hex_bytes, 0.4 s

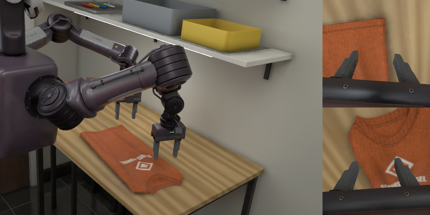R 81 635 1128, 0 100 6, -93 2 -37, 64. L -92 635 1435, -2 100 -2, 93 3 37, 64. Base. Camera 722, 4 37 93, 99 -10 0

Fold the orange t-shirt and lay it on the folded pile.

6F095C7EF854799A426A06898707EC7F7801A4F6C1800800800
